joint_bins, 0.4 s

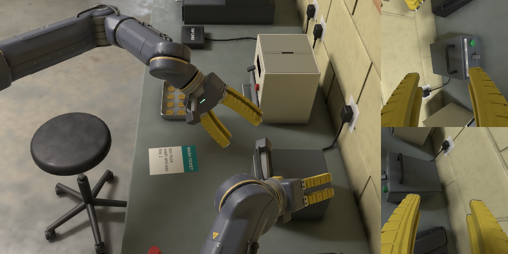R joints 75 22 -64 88 -142 66 -34, 786 27 254, 62 55 -56, 78 -36 51, 81. L joints 75 51 -67 115 -148 78 -57, 688 211 232, 70 -29 -65, -67 5 -74, 80. Camera 531 -499 982, 3 70 -72, 100 -5 0

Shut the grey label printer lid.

done
